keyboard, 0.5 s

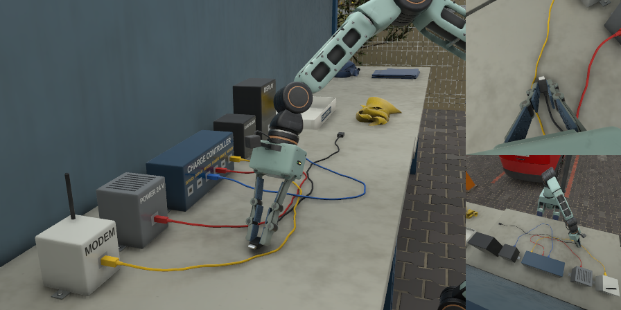R 38 454 899, -28 86 -42, -82 1 57, 20. Base. Camera 1345, -1 31 95, 100 4 0

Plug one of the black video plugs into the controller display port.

> a13 r43 w18 e18 x20
